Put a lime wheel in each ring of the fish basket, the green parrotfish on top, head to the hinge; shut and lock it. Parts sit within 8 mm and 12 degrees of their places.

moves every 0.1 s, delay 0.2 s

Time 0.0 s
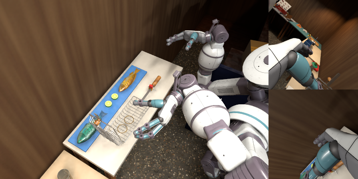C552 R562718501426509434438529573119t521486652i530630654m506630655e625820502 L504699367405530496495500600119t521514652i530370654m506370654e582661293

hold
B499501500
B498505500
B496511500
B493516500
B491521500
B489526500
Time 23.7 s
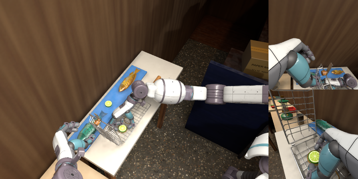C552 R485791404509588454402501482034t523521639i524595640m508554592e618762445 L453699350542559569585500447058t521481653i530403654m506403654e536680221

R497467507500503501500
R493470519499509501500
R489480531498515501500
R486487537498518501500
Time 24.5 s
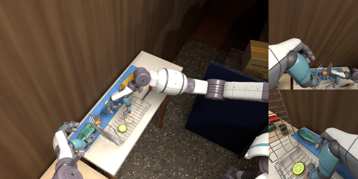C552 R478775421494587450400499509033t523521638i524595640m508554592e618758451 L453699350542559569585500447058t521481653i530403654m506403654e536680221

R485502537498519502500
R485506537498519502500
R485509536498518501500
R486512533499517501500
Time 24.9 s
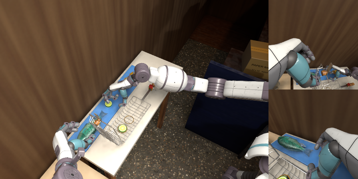C552 R471775436480585450406498535033t523521638i524595640m508554592e619757452 L453699350542559569585500447058t521481653i530403654m506403654e536680221

R488516528499515501500
R493518517500510501500
R497517507
R499511501
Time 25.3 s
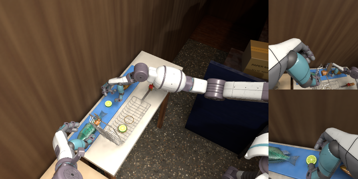C552 R465780449469583454416499554033t523521638i524595640m508554592e618758451 L453699350542559569585500447058t521481653i530403654m506403654e536680221

hold
hold
hold
R496504496
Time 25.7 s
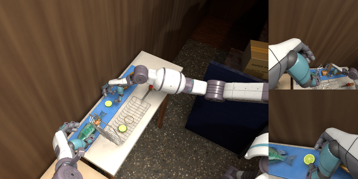C552 R465783450467583455417498556033t523521638i524595640m508554592e618759449 L453699350542559569585500447058t521481653i530403654m506403654e536680221

R493508492499499500500
R491511489
R491512491500499500500
R494511494500499500500
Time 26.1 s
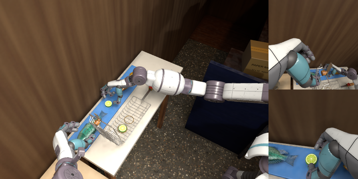C552 R463785448468583454417498555033t523521638i524595640m508554592e617759448 L453699350542559569585500447058t521481653i530403654m506403654e536680221

R497510497
R500509500
R500507500
R500504500
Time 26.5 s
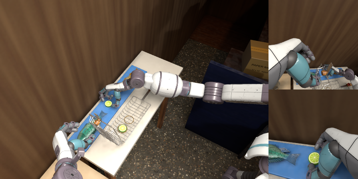C552 R461790446469583453416499554033t523521638i524595640m508554592e615759445 L453699350542559569585500447058t521481653i530403654m506403654e536680221

R500504500
hold
hold
R500505500t500503495i501497495
R500507500500499499500t500507495i501494495
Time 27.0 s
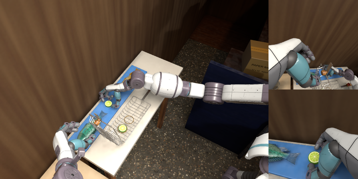C552 R461790446468583453416498554033t524521638i524595640m508554592e615759445 L453699350542559569585500447058t521481653i530403654m506403654e536680221

R499507500t499510496i501491496
R499505501t499502501i499500500
R500504500t500500499i500499499m500500498
Rm500499496
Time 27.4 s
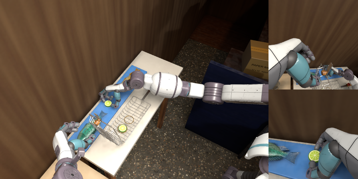C552 R460792446469583453416499553024t525528633i525589635m508554592e614759445 L453699350542559569585500447058t521481653i530403654m506403654e536680221

Rt499502499i501497499
Rm500500496
Rm500500496
hold
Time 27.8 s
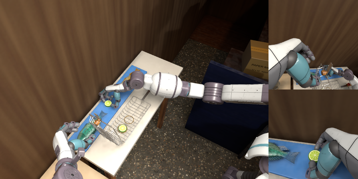C552 R460792446469583453416499554024t526527633i525589634m508554589e614759445 L453699350542559569585500447058t521481653i530403654m506403654e536680221

R500502500t498502500i500498500m500500497
R500497500
R500489500e502497506
R500478500501500501500e501495508
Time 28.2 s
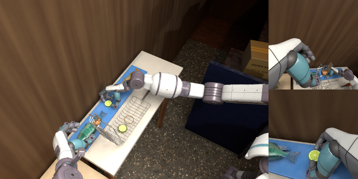C552 R461792446470583453416499554023t526528633i525588634m508554585e614759445 L453699350542559569585500447058t521481653i530403654m506403654e536680221

R503472498501499501500m500501499e502494508
R511476491500493500500m500501500
R519485484500487500500m500500501
R525494480500483500500t501502500
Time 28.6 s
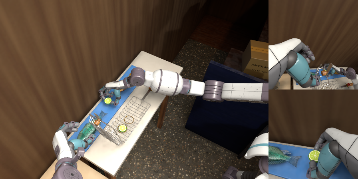C552 R461783445469583454415498553023t524528633i525588635m508555583e615757447 L453699350542559569585500447058t521481653i530403654m506403654e536680221

R527499479499481499500
R526500478499480499500
R526500477499480499500
R527500477499481499500t500502499i500497500
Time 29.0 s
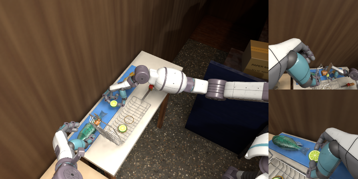C552 R472780437481583448405498531023t524528633i525588635m508554585e620758451 L453699350542559569585500447058t521481653i530403654m506403654e536680221

R527500477499481499500
R527501477499480499500t500503499m500500499
R526501477499480499500
R523504479499483499500i500497499
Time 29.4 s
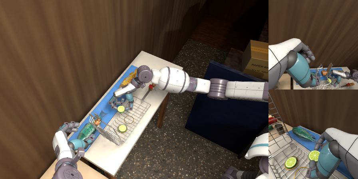C552 R483780427496584445400499505022t525528633i525588635m508554585e623760453 L453699350542559569585500447058t521481653i530403654m506403654e536680221

R519507482499486499500
R513511488499490499500
R506512495
R501509499
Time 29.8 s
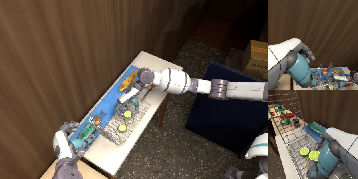C552 R493782419509583445401500483022t524529633i525588635m509554584e625761454 L453699350542559569585500447058t521481653i530403654m506403654e536680221

Rt500502500
Rm500500501
hold
R500502500
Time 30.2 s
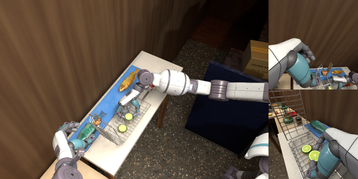C552 R494785419511583445402500481022t524528633i525588635m509554584e625762453 L453699350542559569585500447058t521481653i530403654m506403654e536680221

R501507501
R502513503
R502515502
R501512501
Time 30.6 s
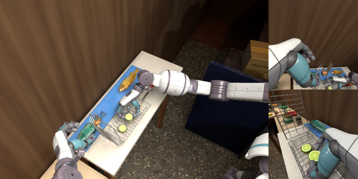C552 R494787419511583445402500481022t524528633i525587635m508554585e625762452 L453699350542559569585500447058t521481653i530403654m506403654e536680221

R500509500
R500506500
hold
hold
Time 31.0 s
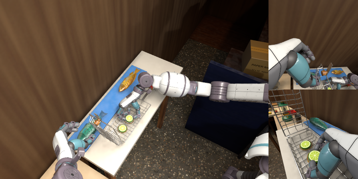C552 R494791420511583445402500481022t524528634i525587635m508554585e626764451 L453699350542559569585500447058t521481653i530403654m506403654e536680221

hold
Rt500501500i500499500
Rt499500500i500499500
Rt500499500i500501500
hold
Rt500498500i500501500
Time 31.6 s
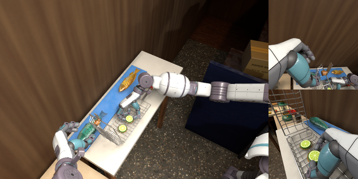C552 R494792420511583445402500481023t524528634i525588635m508554585e626764451 L453699350542559569585500447058t521481653i530403654m506403654e536680221

Ri500502500
Rt500495502i499505502m500500503
Rt499495504i499506504m500500505
Ri499505504m500500506
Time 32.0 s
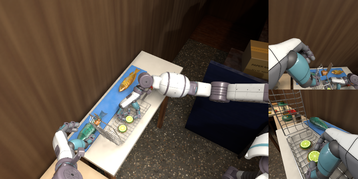C552 R494792420511583445402500481025t524526634i525589635m508554585e626764451 L453699350542559569585500447058t521481653i530403654m506403654e536680221

Rt499498503i499504504m500500505
Rt499499501i499504503
Ri499505503m500500502
R500501500i498505502
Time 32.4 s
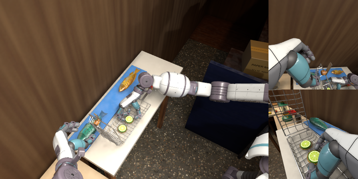C552 R494791420510583445402500481032t523521638i524593639m508554591e626764451 L453699350542559569585500447058t521481653i530403654m506403654e536680221

R500495500t501500500i498505502
R499487500i498505501e498494507
R499477499i499502500
R500475499i500498499
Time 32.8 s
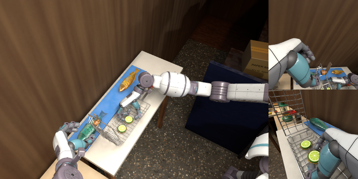C552 R495790420510583445402500481034t523521638i523596641m508554593e626764452 L453699350542559569585500447058t521481653i530403654m506403654e536680221

R500479500
R500487500
R500494500i500499499
hold
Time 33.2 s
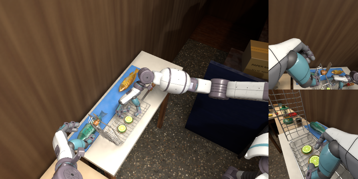C552 R494781420510583445402500481034t524521638i523597641m508554593e625761455 L453699350542559569585500447058t521481653i530403654m506403654e536680221

hold
hold
Rt500499501i500501502m500500501
Rt501493507i501509509m499502514
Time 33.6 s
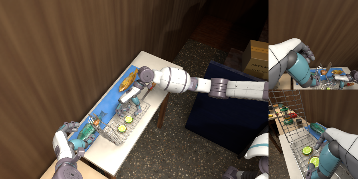C552 R494780420511583445402500481034t524521638i523596640m508554593e625760455 L453699350542559569585500447058t521481653i530403654m506403654e536680221

Rt502482513i505521514m498518541
Rt498473513i505528511m499545556
Rt496475507i507523504m501570544
Rt500483501i507511500m502551521
Rt499493499i505504500m502530503
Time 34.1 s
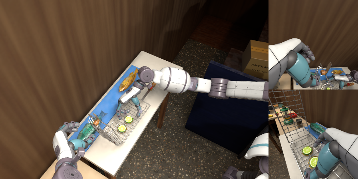C552 R494780420511583445402500481070t525503651i527618654m507570634e625760455 L453699350542559569585500447058t521481653i530403654m506403654e536680221

Rt500497499m501514500
hold
Rm500505500
R496498500502501501500t499503501i500497500m500494499
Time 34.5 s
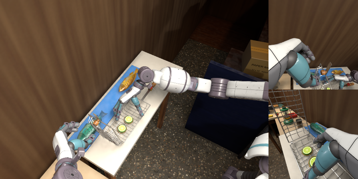C552 R494780420511583445402500481119t522487652i533630654m509625655e625760455 L453699350542559569585500447058t521481653i530403654m506403654e536680221

R489495500504502502500t499507501i500494500m500489499
R478491500507504503500t500510501i500492500m500489500
R467487500511507505500t500511501i501493499m500490501
R458485497513509506500t500511500i501492499m500494500
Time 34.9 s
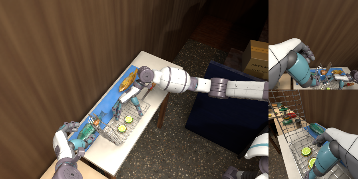C552 R492779420509584447402499482114t521489653i533623656m509624654e624759455 L453699350542559569585500447058t521481653i530403654m506403654e536680221

R452486493514509507500t500505500i500497500m500495500
R449490487514509506500t500504500i500496500m500496500
R448493481513508506500t500502500i500499500m500498500e465478480
R449497476511507505500t500504500i500497500m500498500e465469484
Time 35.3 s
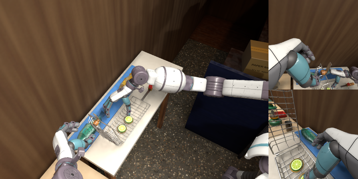C552 R476774419498592461400494492091t521502653i534614655m509614654e614753452 L453699350542559569585500447058t521481653i530403654m506403654e536680221

R450499474509506505500t500501500i500499500e465460488
R453501473508505505500t500502500i500499500m500498500e465455488
R458505473507504504500t500499500m501500500e466456483
R467505476505503503500e472463482
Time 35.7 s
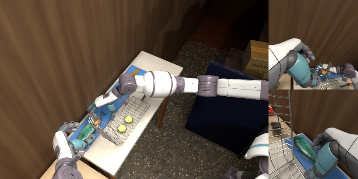C552 R455773411489596476401489501086t522505653i534612655m509612655e599740444 L453699350542559569585500447058t521481653i530403654m506403654e536680221

R477504482m500501500e480473485
R488504489e489485491
R496502496500501501500
hold
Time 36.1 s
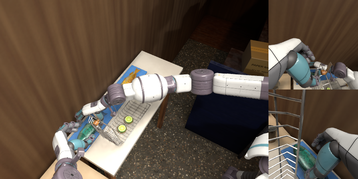C552 R441774402485597483401485504087t522505653i534612655m509611655e587724437 L453699349542559569585500447058t521481653i530403654m506403654e536680221

R500500500
hold
R498504499499500500500e499498499
R497512498497500500500e497497497
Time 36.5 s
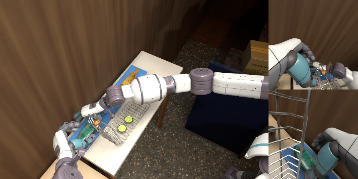C552 R440775401484597483401484504087t522504653i534612655m509612655e586723436 L453699350542559569585500447058t521481653i530403654m506403654e536680221

R497518498497499500500e497497495
R498521499e497497495
R499517500e498498497
R500513500e499500498
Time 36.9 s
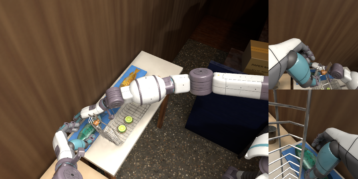C552 R439779400484597481401485504087t522504653i534612655m509612655e585722435 L453699350542559569585500447058t521481653i530403654m506403654e536680221

R500507500
hold
hold
hold
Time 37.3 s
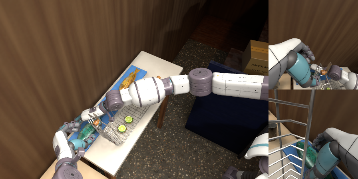C552 R438784400484597480401484504087t522504653i534612655m509612655e584722434 L453699350542559569585500447058t521481653i530403654m506403654e536680221

R500502501t500501500i500499500m500498500
R501502502499500501500t500505500i500495500m500495500
Rt500508500i500492500m500491500
Rt499511500i500490500m500490500
Rt499512500i500489500m500489500
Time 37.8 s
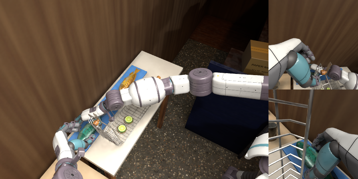C552 R439784400484597480401484504083t522506653i534609655m509608655e584722434 L453699350542559569585500447058t521481653i530403654m506403654e536680221

Rt499511500i500502500m500489500
Rt500498500i500504500m500489500
Rt500498500i500499500m500500499
Rt500503500i500493500m500498499
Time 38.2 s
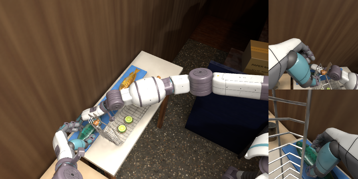C552 R439784400483596479401484504062t522517653i534603655m509596655e585722435 L453699350542559569585500447058t521481653i530403654m506403654e536680221

R500501500t500509499i500492499
Rt500509499i500494499m500497499
Rt500510499i499495500m500494499
Rt500509499i499494500m500492499
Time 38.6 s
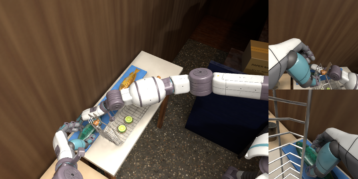C552 R439784400483596479401484504059t522518653i534598654m509595654e585722435 L453699350542559569585500447058t521481653i530403654m506403654e536680221

Rt500509499i499494500m500492499
Rt500509499i500493499m500492498
Rt500509499i500492499m500493499
Rt500508499m500493499
